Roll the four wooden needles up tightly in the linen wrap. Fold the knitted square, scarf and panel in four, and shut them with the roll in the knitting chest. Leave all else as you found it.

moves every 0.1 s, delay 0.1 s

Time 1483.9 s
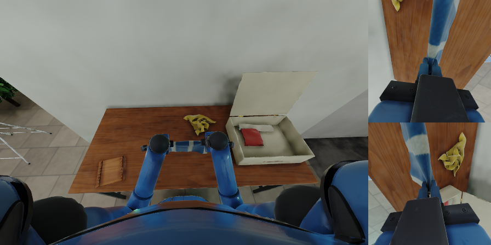C554 R532660330498590543496457590011e554654244 L476660327498590544504544410012e449654243

hold
hold
hold
hold
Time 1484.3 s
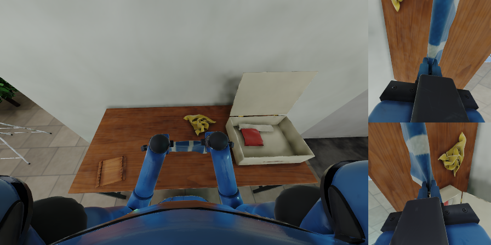C554 R532660330498590543496457590011e554654244 L476660327498590544504544410012e449654243

hold
hold
hold
hold
hold
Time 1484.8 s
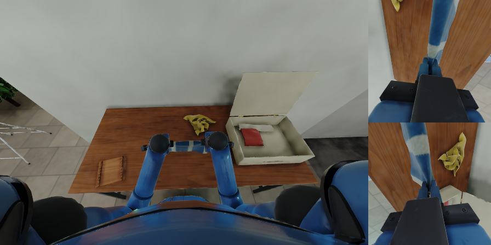C554 R532660330498590543496457590011e554654244 L476660327498590544504544410012e449654243

hold
hold
B499497500
B498492500
